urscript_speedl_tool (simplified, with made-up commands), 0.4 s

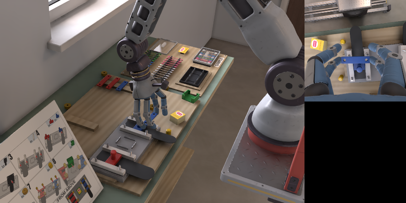R 57 805 1096, 32 94 -14, -48 3 -87, 62, tips 18 -39 147, 18 39 147, -18 42 147, -18 -42 147. Camera 899, 4 56 83, 100 -6 0

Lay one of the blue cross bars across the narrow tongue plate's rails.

speedl(in_tool([0.003, 0.011, 0.023, 0.01, 0.05, -0.15]), a=5)
rq_move(131)
set_thumb([0.000, 0.000, 0.000])
set_index([0.000, 0.000, 0.000])
set_middle([0.000, -0.007, -0.003])
set_ring([0.000, 0.008, -0.003])
